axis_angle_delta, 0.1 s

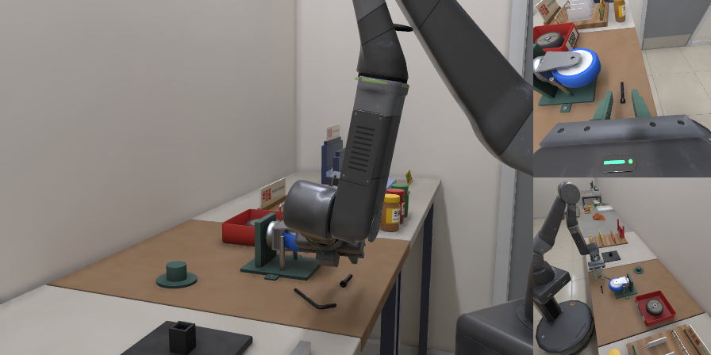R 423 148 69, 55 -61 -57, -75 -67 0, 34. Base. Camera -367 689 375, 88 -43 -17, -44 -90 -1

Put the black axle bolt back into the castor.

position: 0.2 -0.2 -0.5
base: 0.0 0.0 0.0
